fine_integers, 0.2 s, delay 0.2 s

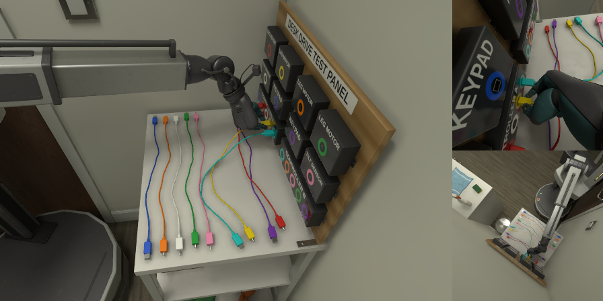R 823 385 92, 55 55 -63, 18 -81 -56, 0, tips 11 42 119, 15 67 123, 7 33 70, -8 29 64, -17 31 57. Base. Camera 778 -288 644, -8 69 -72, 99 13 2
82255,38518,9237,-23842,171,-8042,0,1132,4191,11898,1507,6666,12277,698,3268,7034,-762,2917,6433,-1680,3114,5660,0,0,0

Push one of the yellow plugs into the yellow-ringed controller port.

82094,38134,9134,-23745,52,-8078,48,1072,4026,11892,1506,6770,12277,689,3227,7067,-762,2917,6433,-1607,3115,5702,-7,22,1
